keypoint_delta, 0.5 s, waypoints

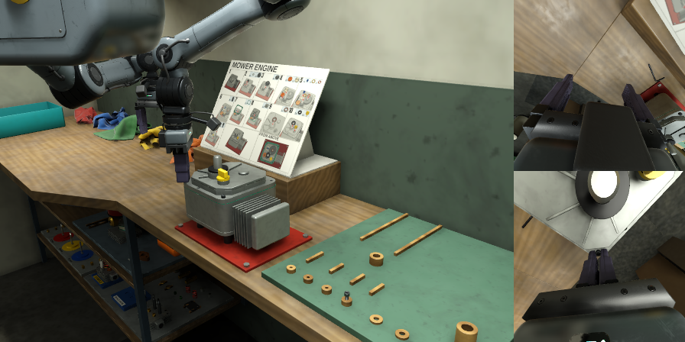R -193 376 1015, 0 100 0, 0 0 -100, 9. L -303 328 1286, 0 100 0, 94 0 -35, 94. Base. Camera 521, -1 34 94, 100 4 0

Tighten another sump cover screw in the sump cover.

R502500506520500498481500502 L500500500 B500500500
